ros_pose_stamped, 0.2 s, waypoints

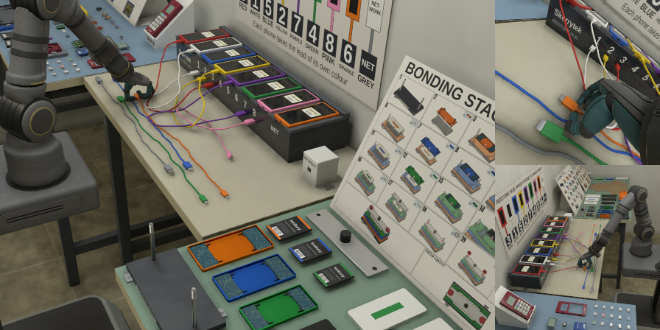R 399 243 -2, -4 22 -98, 100 -7 -6, 9, tips 14 24 90, 14 55 91, 5 36 63. Base. Camera -94 -1317 802, 41 74 -54, 88 -47 2
pose: {position: {x: 0.3993, y: 0.2430, z: -0.0020}, orientation: {x: -0.729, y: -0.675, z: -0.058, w: 0.094}}
gripper: {position: 0.0093}
thumb: {thumb_x: 0.0143, thumb_y: 0.0238, thumb_z: 0.0902}
index: {index_x: 0.0145, index_y: 0.0550, index_z: 0.0914}
middle: {middle_x: 0.0049, middle_y: 0.0364, middle_z: 0.0627}
base: {forward: 0.0000, left: 0.0000, turn_left: 0.000}

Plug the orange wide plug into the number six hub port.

pose: {position: {x: 0.3985, y: 0.2365, z: -0.0035}, orientation: {x: -0.730, y: -0.675, z: -0.057, w: 0.094}}
gripper: {position: 0.0086}
thumb: {thumb_x: 0.0141, thumb_y: 0.0237, thumb_z: 0.0908}
index: {index_x: 0.0143, index_y: 0.0544, index_z: 0.0916}
middle: {middle_x: 0.0048, middle_y: 0.0365, middle_z: 0.0629}
base: {forward: 0.0000, left: 0.0001, turn_left: 0.000}
